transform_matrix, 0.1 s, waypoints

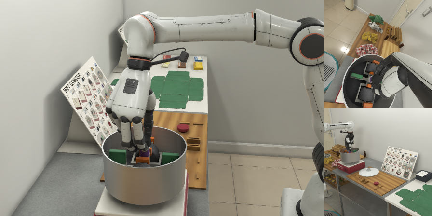R 578 137 1039, -4 -27 -96, 8 96 -27, 30, tips 21 40 176, 33 92 178, 9 91 177, -14 59 81, -31 59 74. Base. Camera 264 991 1541, 27 -87 -41, -95 -30 1
matrix: -0.996 0.080 -0.035 0.578 0.087 0.959 -0.269 0.137 0.012 -0.271 -0.962 1.039; gripper: 0.030; thumb: 0.021 0.040 0.176; index: 0.033 0.092 0.178; middle: 0.009 0.091 0.177; ring: -0.014 0.059 0.081; little: -0.031 0.059 0.074
base: 0.000 0.000 0.000

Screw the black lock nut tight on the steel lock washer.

matrix: -0.734 0.656 -0.173 0.578 0.679 0.709 -0.190 0.136 -0.002 -0.257 -0.966 1.039; gripper: 0.015; thumb: 0.023 0.054 0.173; index: 0.032 0.085 0.176; middle: 0.008 0.084 0.176; ring: -0.014 0.061 0.079; little: -0.030 0.059 0.072
